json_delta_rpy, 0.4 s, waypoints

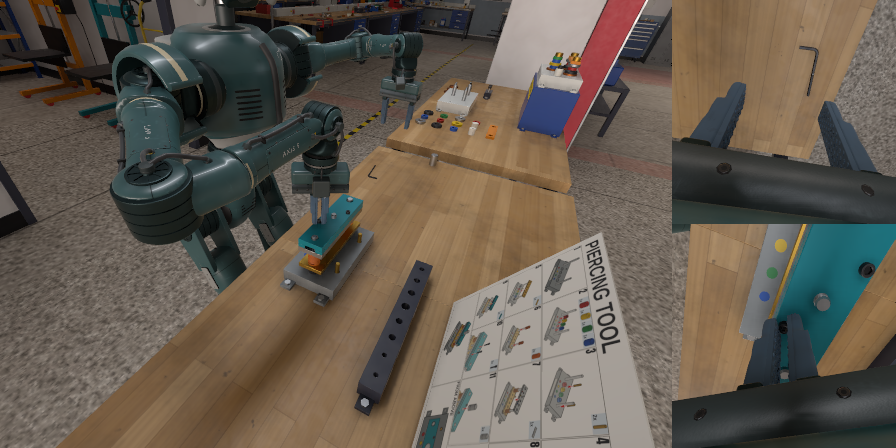R 349 -125 136, 1 0 -100, 83 56 1, 8. L 338 346 205, 0 1 -100, -100 -1 0, 65. Base. Camera 626 -613 549, -35 72 -61, 88 47 6

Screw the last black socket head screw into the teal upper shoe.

{"right": {"position": {"x": -0.1, "y": 0.0, "z": 0.0}, "rotation": {"roll": 0.0, "pitch": 0.1, "yaw": 0.0}, "grip": 0.21}, "left": {"position": {"x": -0.1, "y": 0.0, "z": 0.0}}, "base": {"forward": -0.2, "left": 0.1, "turn_left": 0.0}}
